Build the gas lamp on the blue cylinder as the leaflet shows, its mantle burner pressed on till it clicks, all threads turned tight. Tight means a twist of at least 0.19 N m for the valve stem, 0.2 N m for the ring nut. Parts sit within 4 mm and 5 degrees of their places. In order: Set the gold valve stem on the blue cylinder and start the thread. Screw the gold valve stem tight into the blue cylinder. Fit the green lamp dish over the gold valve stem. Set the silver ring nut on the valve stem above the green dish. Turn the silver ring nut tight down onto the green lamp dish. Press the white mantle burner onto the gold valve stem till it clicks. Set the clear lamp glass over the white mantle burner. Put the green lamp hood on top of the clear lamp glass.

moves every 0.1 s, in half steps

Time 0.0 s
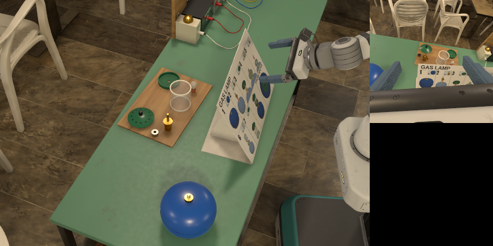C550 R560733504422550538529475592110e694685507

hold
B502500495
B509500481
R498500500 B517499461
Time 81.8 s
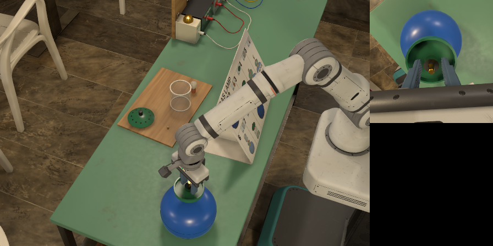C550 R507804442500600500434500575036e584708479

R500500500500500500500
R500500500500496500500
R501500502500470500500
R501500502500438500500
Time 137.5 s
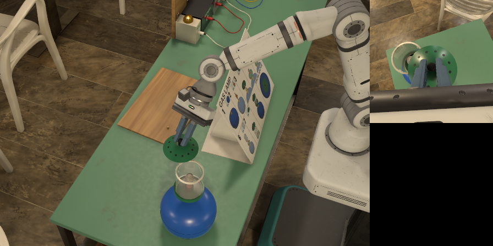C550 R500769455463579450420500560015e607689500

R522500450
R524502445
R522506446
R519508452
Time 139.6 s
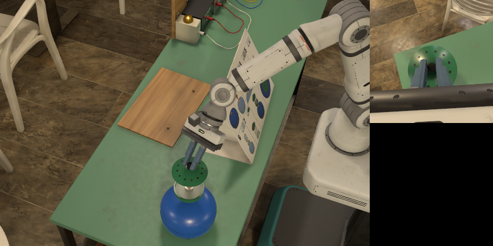C550 R506775440463579451420500560015e608689495

hold
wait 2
R500500500500498500529
hold
R501500502500500500500
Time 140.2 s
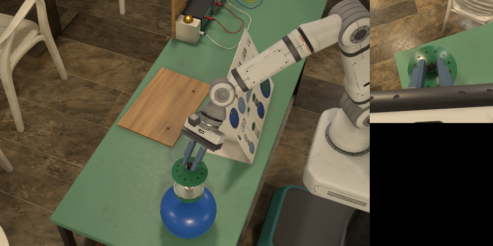C550 R506775440464579450419500559025e608689495

hold
hold
hold
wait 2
R505492504500500500540
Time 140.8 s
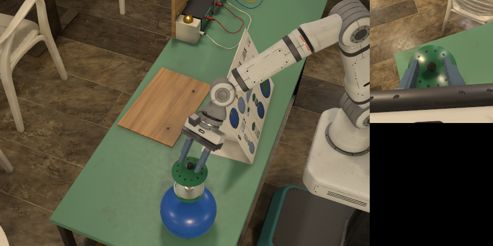C550 R506775440464579450419500559044e608689495

R510478513500500500540
R518462524500500500540
R525448532500500500540
R528440537500500500540
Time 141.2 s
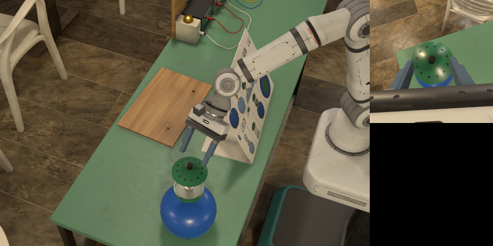C550 R510767445464579450419500559068e614687498

R529438539500500500540
R526440538500500500533
R525442536
R522452531
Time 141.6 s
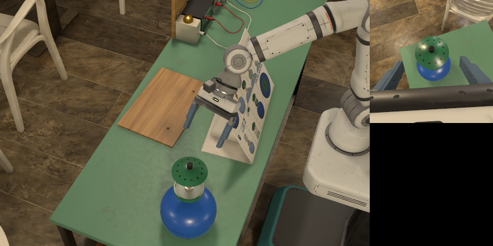C550 R515754453463579450419500559104e625684502

R517464522
R510478513
hold
hold
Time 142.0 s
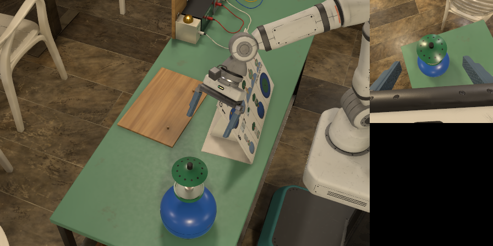C550 R518749456463579450419500559110e629683504

hold
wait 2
R499500498
hold
hold
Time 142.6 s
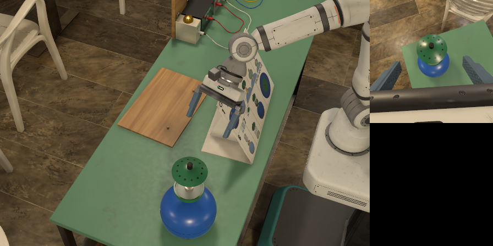C550 R518749456463579450419500559110e628683504

hold
hold
hold
hold
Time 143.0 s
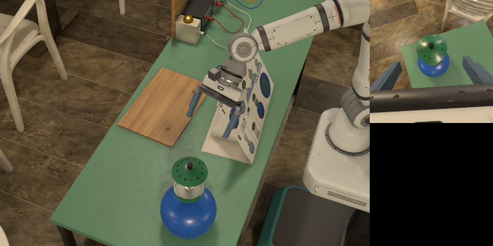C550 R518749456463579450419500559110e628683504

hold
hold
hold
hold
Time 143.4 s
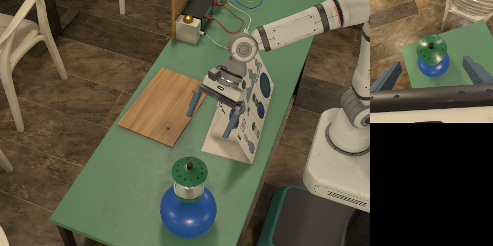C550 R518749456463579450419500559110e628683504

done
